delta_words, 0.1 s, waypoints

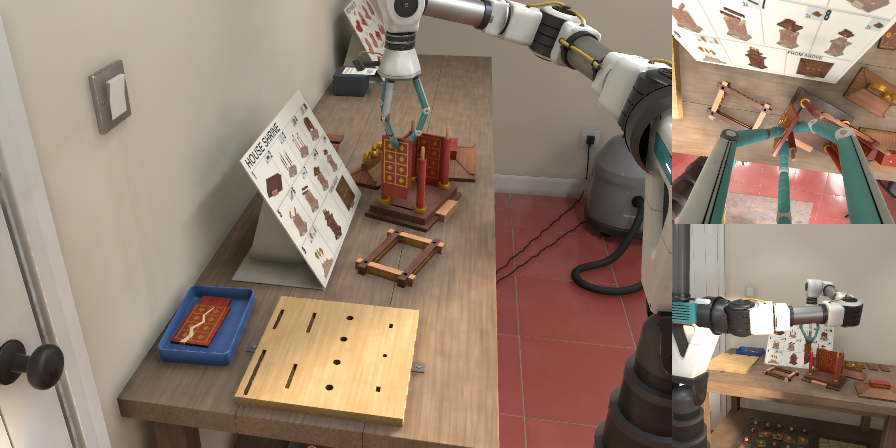R 121 537 1316, 0 100 0, 54 0 84, 15, tips 0 -5 199, 16 9 199, -16 9 199. Base. Camera 724, -1 49 87, 100 2 0

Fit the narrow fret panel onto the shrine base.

R right 1 down 14 away 2 ccw 1 close 3t500511496i500492499m501492499 B500500500
